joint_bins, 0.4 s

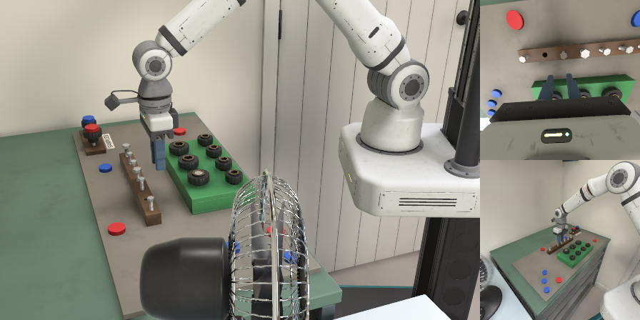R joints -20 37 92 0 52 -2, 609 198 109, 0 1 -100, 37 -93 -1, 25. Torso joints 463. Camera 423 1285 658, 1 -89 -45, -100 -1 1

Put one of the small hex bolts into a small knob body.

131 146 103 128 135 125 58 128
